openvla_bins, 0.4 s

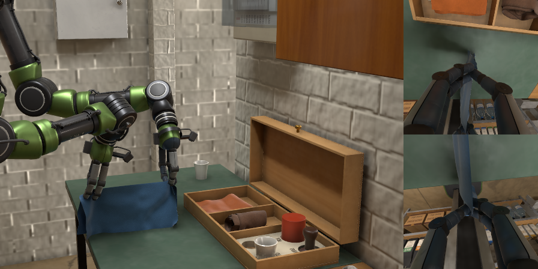R -289 154 1383, -24 97 3, 38 12 -92, 0, tips 0 -7 145, 12 3 146, -12 3 147. L -86 124 1458, 3 99 14, 36 11 -93, 0, tips 0 6 145, 12 -3 146, -12 -4 147. Base. Camera 586, 0 -97 -23

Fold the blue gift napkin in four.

121 140 149 110 125 115 0 128 128 128 128 128 128 128 128 128 120 140 151 107 130 120 1 128 128 128 128 128 128 128 128 128 128 128 128
